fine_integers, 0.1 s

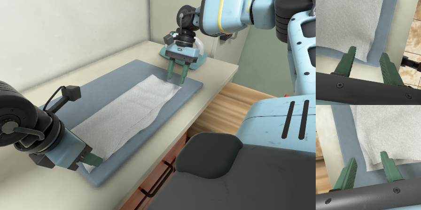R 465 -554 965, -1 33 -94, 100 4 0, 46. L 437 -148 963, 1 -39 -92, -100 -2 0, 46. Head -52 40. Camera 175 -68 1299, 47 -61 -64, -79 -61 0
46453,-55367,96466,-19926,-20736,-3438,4562,43726,-14788,96335,20297,-19815,4093,4626,-9121,6931

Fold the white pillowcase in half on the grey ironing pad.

46436,-55412,96173,-19978,-20868,-3227,3162,43987,-14963,96139,20305,-19816,4098,3226,-9121,6930
